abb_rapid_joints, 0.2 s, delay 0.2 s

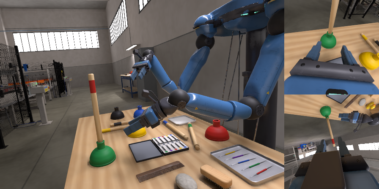R joints 21 25 127 51 -107 160, 568 -226 318, 64 55 -54, -60 79 8, 42. L joints -12 20 90 24 -53 155, 708 13 135, 74 -48 -46, -54 -84 0, 66. Torso joints 624. Base. Camera 895 623 367, -38 -91 -16, -91 40 -9
T_ROB_R: MoveAbsJ [21.0,25.1,127.1,50.6,-106.5,160.2], vmax, fine, tool0;
T_ROB_R: g_MoveTo 41.8;
T_ROB_L: MoveAbsJ [-11.6,20.4,90.4,24.1,-52.6,154.8], vmax, fine, tool0;
T_ROB_L: g_MoveTo 65.6;
Set_torso [623.7];
Set_base [0.0,0.0,0.0];

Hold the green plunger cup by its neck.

T_ROB_R: MoveAbsJ [21.0,25.0,127.5,50.7,-106.7,160.4], vmax, fine, tool0;
T_ROB_L: MoveAbsJ [-11.6,20.2,90.8,24.0,-52.8,154.9], vmax, fine, tool0;
Set_base [25.9,-0.7,0.6];
